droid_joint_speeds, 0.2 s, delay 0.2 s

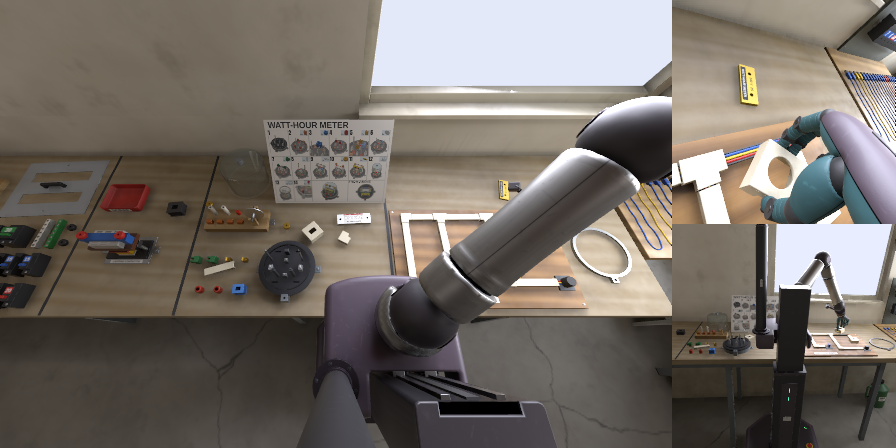R joints 51 48 -8 99 111 11 -115, 391 -455 943, 0 0 -100, 67 -74 0, 51, tips 15 14 124, 23 80 125, 6 80 125, -10 41 57, -21 40 52. Torso joints 793. Base. Head 0 63. Camera 5 151 1658, 45 0 -89, 0 -100 0

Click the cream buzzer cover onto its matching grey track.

[0.49, 0.08, 0.09, -0.19, 0.07, -0.32, 0.24, 0.63, 0.000, 0.000, 0.000, 0.000, 0.000, 0.000, 0.000, 0.000, 0.000, 0.001, 0.009, -0.004, -0.002, 0.005, -0.004, 0.001, 0.000, 0.000, 0.00, 0.00, 0.00]
